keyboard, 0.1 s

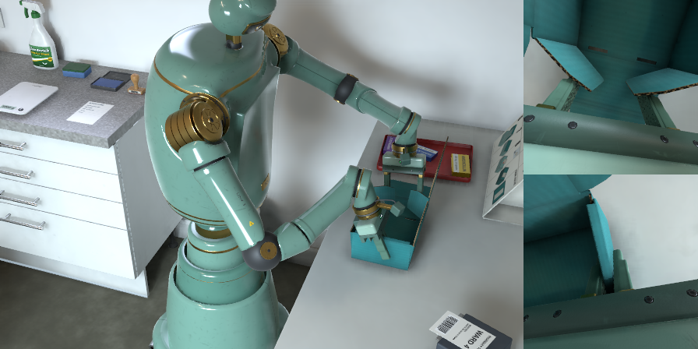R 292 1113 1313, 38 91 -16, -37 0 -93, 9. L 375 1108 1547, 2 96 -28, -92 13 36, 76. Base. Camera 1153, -1 55 83, 100 2 0

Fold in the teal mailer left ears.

R> x9 L> a5 s13
